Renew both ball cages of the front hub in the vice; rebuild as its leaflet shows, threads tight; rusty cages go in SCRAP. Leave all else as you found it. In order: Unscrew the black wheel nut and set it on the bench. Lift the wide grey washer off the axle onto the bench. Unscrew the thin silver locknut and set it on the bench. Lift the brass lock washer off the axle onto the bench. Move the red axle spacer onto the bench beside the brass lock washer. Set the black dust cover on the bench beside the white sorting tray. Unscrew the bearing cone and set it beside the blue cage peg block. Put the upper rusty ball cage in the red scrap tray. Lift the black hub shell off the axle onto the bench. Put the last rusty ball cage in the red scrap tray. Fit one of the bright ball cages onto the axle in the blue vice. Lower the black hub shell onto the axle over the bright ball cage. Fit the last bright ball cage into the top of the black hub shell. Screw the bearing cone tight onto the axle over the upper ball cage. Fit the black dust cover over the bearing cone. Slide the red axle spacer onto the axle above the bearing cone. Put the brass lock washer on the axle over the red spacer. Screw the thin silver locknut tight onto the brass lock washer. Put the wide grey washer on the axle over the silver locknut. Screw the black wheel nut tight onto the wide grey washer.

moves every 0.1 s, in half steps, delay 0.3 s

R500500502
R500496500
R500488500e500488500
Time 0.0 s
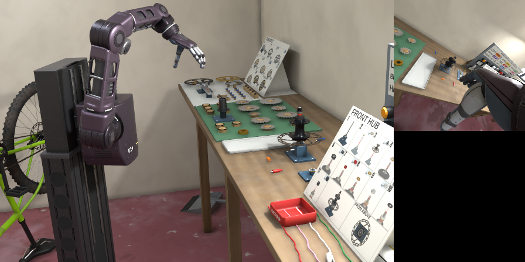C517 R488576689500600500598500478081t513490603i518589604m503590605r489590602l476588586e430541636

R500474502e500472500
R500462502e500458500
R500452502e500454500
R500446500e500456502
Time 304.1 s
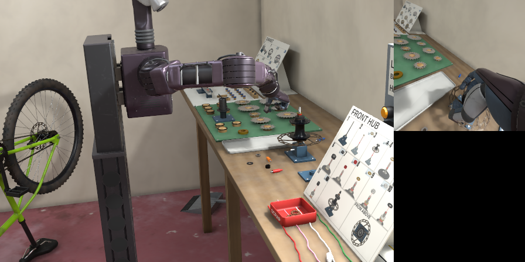C517 R558624688485594532586497550016t514519591i514560592m506537562r492534555l482532550e525568599

R477606508488502496500
R489588504490502495500
R494566502492500496500
R496544501
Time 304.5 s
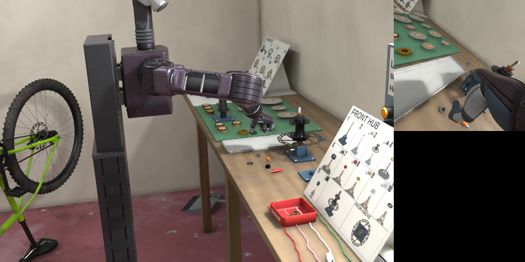C517 R548646690489597521588499548016t514519591i514560592m506537562r492534555l482532550e530582605

R499526503
hold
hold
R498498501
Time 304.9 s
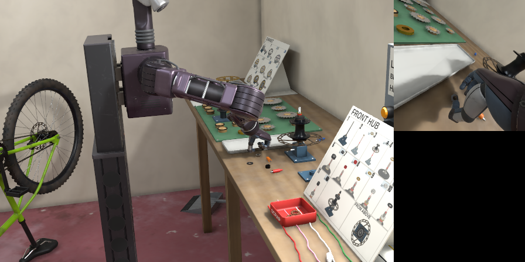C517 R546661690492598516588500548016t514519591i514560592m506537562r492534555l482532550e530592609

hold
R498500501
R500506500
R500514500
R498516501
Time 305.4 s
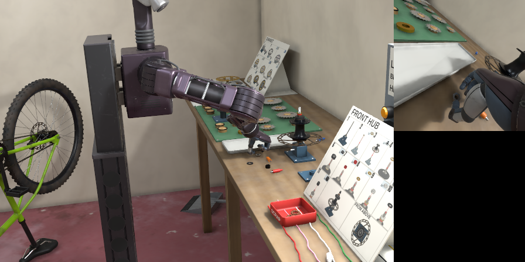C517 R546662690492598516588500548016t514519591i514560592m506537562r492534555l482532550e530593609

R498514501t501505500i501494500
hold
R499502503
Ri500494500
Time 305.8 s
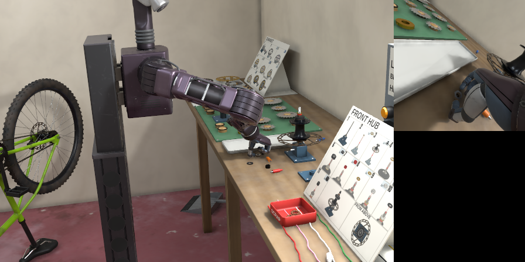C517 R546665690492598516588500548016t514520591i514560592m506537562r492534555l482532550e530594609

Ri500495500
Rt500501500i501494500
Rt499499499i500499499
Rt500502498i501497497m500500498r500500498l500501499
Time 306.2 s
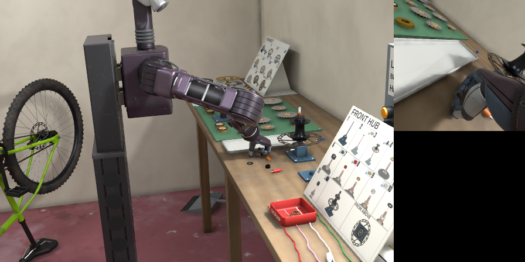C517 R547665690492598516588500548008t515524591i515552592m506537562r492534555l482532550e530595610

R498500501t500503498m500500497l501500498
R498490501t501505499i501496499r500500497
R498480501m500500497l501500498e504480501
R499474503m500500497r500500498l500500498e506474500
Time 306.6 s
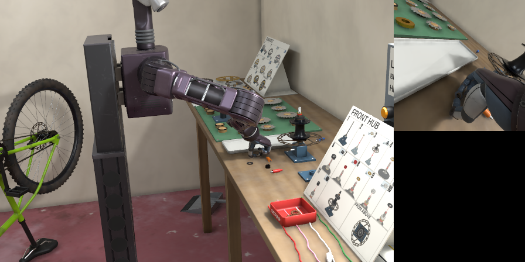C517 R546665690492598516588500548007t514524590i515550591m506537561r492534555l482533549e530595610

R499468503500496500500i500495498r500500498l500500498e503474497
R501450502498488501500m500500497r500500498l500500498
R504428501498478501500
R511400500500462500500t500504498m500500498r500501498l500501499
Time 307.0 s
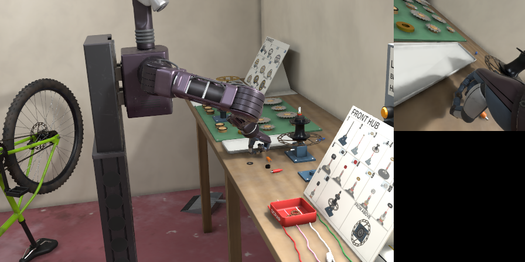C517 R546662690492598516588500548006t515525591i516550592m506537558r492534552l483533547e531592609

R518384498500450500500
R525394498500448500500e490366501
R530412496500454500500e488384513
R537424496500460500500e487432507
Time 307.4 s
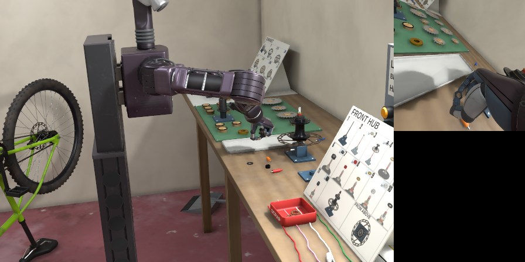C517 R548645690489599513577500564006t515525590i515550592m506537555r492534550l482533545e531580607

R545428495500458500500r500501499l500501499e493492492
R557434493500454500500
R566438489501450502500
R578448487501448502500
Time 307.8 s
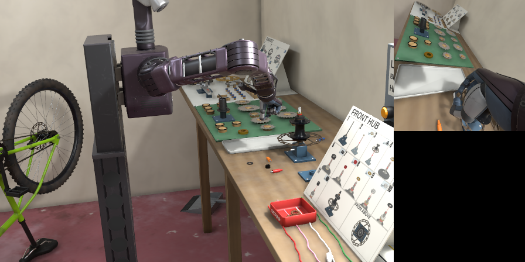C517 R555628688486599509553500585006t515525590i515550592m506537555r492534549l482534545e528558607

R586462486500452500500
R582478486500462500500
R568490489500472500500
R544504493499482498500
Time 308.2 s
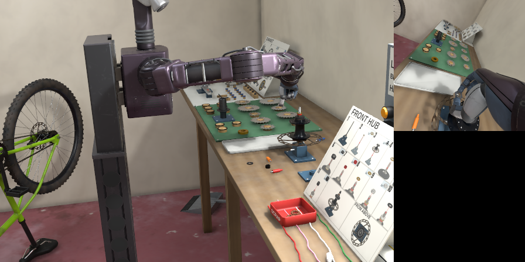C517 R570616685483598503520500598006t515525590i515550592m506537555r492535548l482534544e531565609

R522514496499490498500e511510530
R508514497e505502513
hold
hold
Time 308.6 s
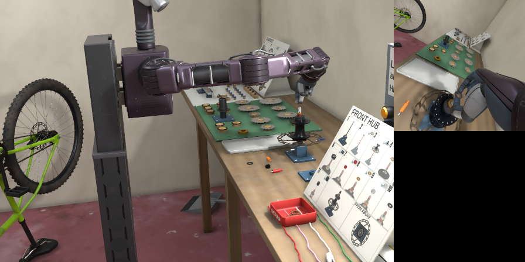C517 R582615683482598501502499600006t515525590i515550592m506537555r492535548l482534544e537570622

hold
R499506503499500498500
R499510504
R499512504
R499514503
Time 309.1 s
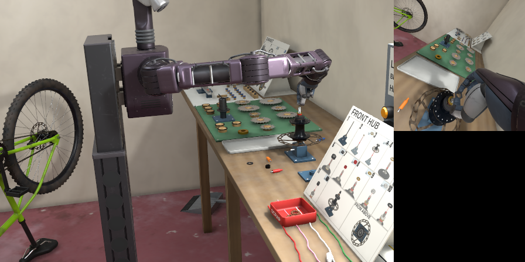C517 R583616683482598501501500600006t515525590i515550592m506537555r492535548l482534544e538570624

R499518503
R499522503
R499518503
R496514501500506500500
